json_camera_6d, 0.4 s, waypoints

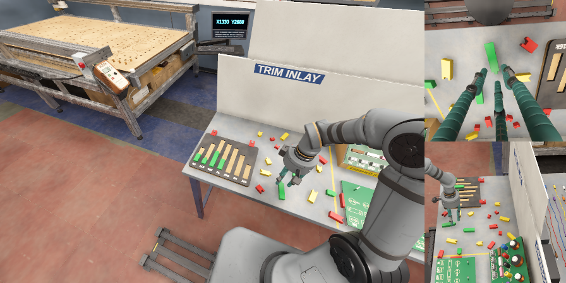R 312 170 695, 0 64 76, -95 23 -20, 40. Base. Camera 680, 0 -64 -77
{"arm": {"position": [0.312, 0.170, 0.695], "rotation": [0.302, 0.730, -0.613, -0.953, 0.228, -0.198], "gripper": 0.040}, "base": [0.000, 0.000, 0.000]}

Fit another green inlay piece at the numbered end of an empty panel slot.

{"arm": {"position": [0.312, 0.184, 0.712], "rotation": [0.305, 0.728, -0.614, -0.952, 0.233, -0.197], "gripper": 0.040}, "base": [0.000, 0.000, 0.000]}
